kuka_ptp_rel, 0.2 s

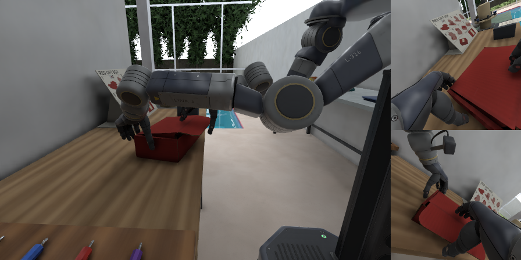R joints -11 28 -41 96 -33 -87 57, 526 4 875, 37 -7 -93, 91 -19 37, 88, tips 15 -5 124, 22 98 125, 4 98 125, -13 99 122, -27 97 106. L joints 9 62 -27 35 63 -67 -40, 685 77 843, -8 -28 -96, -73 67 -13, 78, tips 15 0 125, 21 -94 125, 4 -93 125, -12 -94 122, -27 -92 108. Torso joints 527. Base. Camera 462 631 1064, 10 -94 -32, -99 -10 -1

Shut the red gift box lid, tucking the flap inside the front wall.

R: PTP_REL {A1 0.53, A2 -2.44, A3 -1.30, A4 -0.86, A5 -3.42, A6 2.98, A7 2.25}
R: GRIP(88.2)
L: PTP_REL {A1 -0.03, A2 0.05, A3 0.02, A4 -0.13, A5 0.02, A6 0.03, A7 -0.06}
L: GRIP(78.1)
